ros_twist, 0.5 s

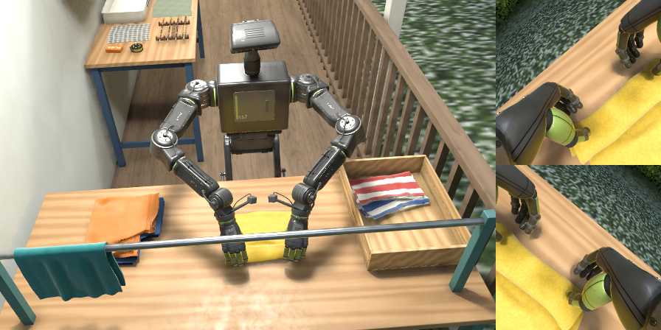R 620 -85 855, -13 12 -98, 98 19 -11, 34, tips 15 22 125, 21 71 126, 4 72 125, -12 72 121, -28 75 109. L 618 75 855, -14 -13 -98, -97 19 12, 37, tips 15 -21 124, 21 -73 126, 4 -72 126, -12 -72 122, -27 -73 109. Base. Camera 1586 -81 2119, -75 2 -66, 6 100 -3

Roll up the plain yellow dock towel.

right_twist: {linear: {x: -0.001, y: 0.001, z: -0.013}, angular: {x: -0.02, y: 0.05, z: 0.02}}
right_gripper: {position: 0.032}
right_thumb: {thumb_x: 0.000, thumb_y: 0.000, thumb_z: 0.000}
right_index: {index_x: 0.000, index_y: 0.000, index_z: 0.001}
right_middle: {middle_x: 0.000, middle_y: -0.006, middle_z: 0.002}
right_ring: {ring_x: 0.000, ring_y: 0.000, ring_z: 0.000}
right_little: {little_x: 0.000, little_y: 0.000, little_z: 0.000}
left_twist: {linear: {x: -0.002, y: -0.001, z: -0.014}, angular: {x: 0.01, y: 0.04, z: 0.00}}
left_gripper: {position: 0.032}
left_thumb: {thumb_x: 0.000, thumb_y: -0.004, thumb_z: 0.000}
left_index: {index_x: 0.000, index_y: -0.001, index_z: -0.001}
left_middle: {middle_x: 0.000, middle_y: 0.000, middle_z: -0.002}
left_ring: {ring_x: 0.000, ring_y: 0.000, ring_z: 0.000}
left_little: {little_x: 0.000, little_y: 0.000, little_z: 0.000}
cmd_vel: {linear: {x: 0.000, y: 0.000}, angular: {z: 0.000}}
